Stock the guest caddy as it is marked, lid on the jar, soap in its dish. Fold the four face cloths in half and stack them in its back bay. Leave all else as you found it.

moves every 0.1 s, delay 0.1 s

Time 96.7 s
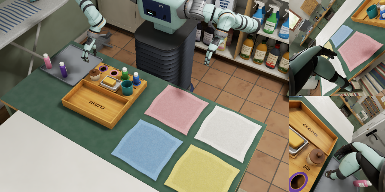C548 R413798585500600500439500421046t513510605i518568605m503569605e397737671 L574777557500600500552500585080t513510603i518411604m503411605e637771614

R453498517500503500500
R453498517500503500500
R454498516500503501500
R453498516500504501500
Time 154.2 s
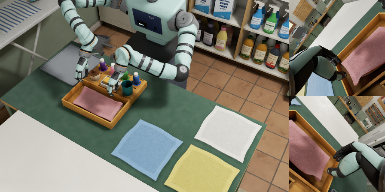C548 R412805549498600496449496414029t513519604i518560606m504560605e388744634 L453805524498600497551504586028t513481605i518441605m503440605e537786538

R500523498496500503500 L499522498496500503500
R500523498496500502500 L499523499496500503500
R500521499496500502500 L500522499496500502500
R500518500497500502500 L501518500497500502500
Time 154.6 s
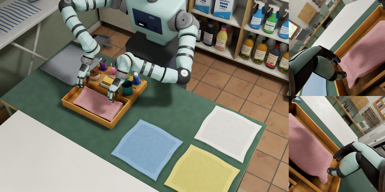C548 R411816547495599490449489415029t513519604i518560606m504560605e388750632 L452816523494599490550511586028t513481605i518441605m503440605e540793540

R500514501 L501514501
R501510502 L501510501
R501507501 L501507502499500500500
R501507501 L501507502
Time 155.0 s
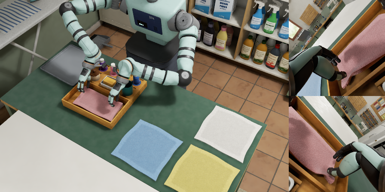C548 R411822547494599488449487415029t513519604i518560606m504560605e388754631 L452822523493599488550514585028t513481605i518441605m503440605e541796542

R501507502 L501507502
R501506502 L501506502
R501506502 L501506501
R501506502 L501506501
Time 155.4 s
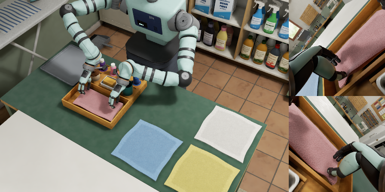C548 R412826547494599488449487415029t513519604i518560606m504560605e388756630 L452826523493599488550514585028t513481605i518441605m503440605e541798542

R501505502 L501505502
R501503501 L501502501
Rt500501500
L501499501
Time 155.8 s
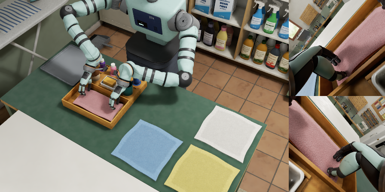C548 R412828548494599488449487415029t513519604i518560606m504560605e388757630 L453828524493599488550514585028t513481605i518441605m503440605e542799543

hold
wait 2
R500493501t499500501 L500493500501500500500
R500487500 L500487500t500500499
R500484500501500499500 L500483500501500499500
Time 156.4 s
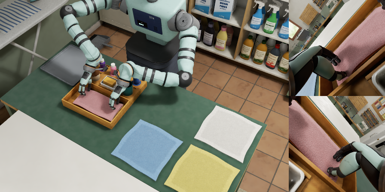C548 R412827548494599488449487415028t513519605i518560606m504560605e388756630 L452827523493599489550513585028t513481605i518441605m503440605e541798542

R499481499502500499500 L499481499501500499500
R497479495502500499500t500500499 L497480495502500499500
R495479491502500499500 L494479491502500499500
R490480485502500498500 L489480485502501498500
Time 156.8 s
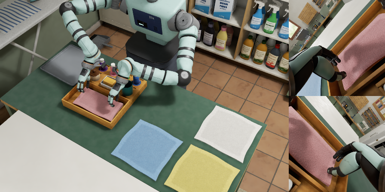C548 R411819546495599491449490415028t512519605i518560606m504560605e389751630 L451819521495599491551510586028t513481604i518441605m503440605e538793541

R486482480503501498500 L486482479503501498500
R485484477503501498500 L484483476503501498500
R485485477503501498500 L484484476503501498500
R485485478502501499500 L485485477502501499500
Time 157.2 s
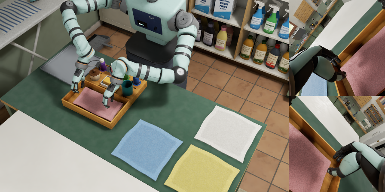C548 R405812536498600496448496415028t512519604i518560606m504560605e393749625 L445812512498600496552504585028t513481604i518441605m503440605e530786540

R487485481502501499500 L486486479502501499500
R490489486 L490489484
R494493491501500499500 L494492491501500500500
R498495496 L498495496500500500500
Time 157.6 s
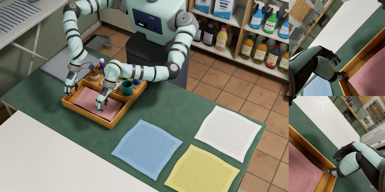C548 R400807528500600500447500415028t512519604i518560606m504560605e397749620 L440807503500600500553500585028t513481604i518441605m503440605e523780540

R500497500 L500497500
hold
hold
hold
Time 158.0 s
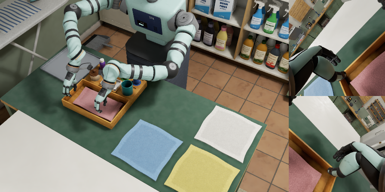C548 R399807527501600500447501415028t512519604i518560606m504560605e397749620 L440806502500600500553500585028t513481604i518441605m503440605e523780540

B500505500
B500515500
B500525500
B500535500
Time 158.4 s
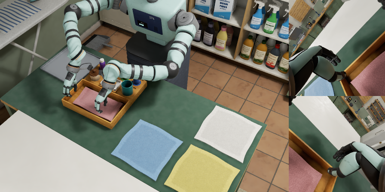C548 R402807526501600500447501415028t512519604i518560606m504560605e402749617 L442806500501600499553500585028t513481604i518441605m503440605e528780537

B500544500
B500551500
B500556500
B500561500
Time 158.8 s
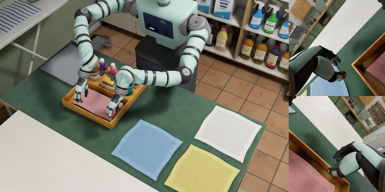C548 R420807514501600500447500415028t512519604i518560606m504560605e421749605 L460807489500600500553500585028t513481604i518441605m503440605e547780525

B500564500
B500565500
B500565501
B500564501
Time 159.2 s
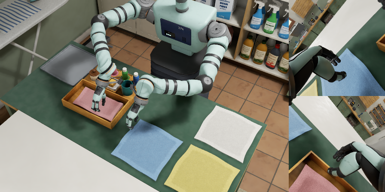C548 R444807498501600500447500415028t512519604i518560606m504560605e445749589 L484807473500600500553500585028t513481604i518441605m503440605e571780509

B500560500
B500555500
B500548500
B500540500
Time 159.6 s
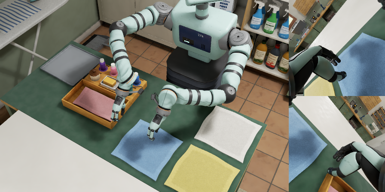C548 R467807484500600500447500415028t512519604i518560606m504560605e466749576 L507807458500600500553500585028t513481604i518441605m503440605e592780496

B500531500
B500521500
B500511500
hold
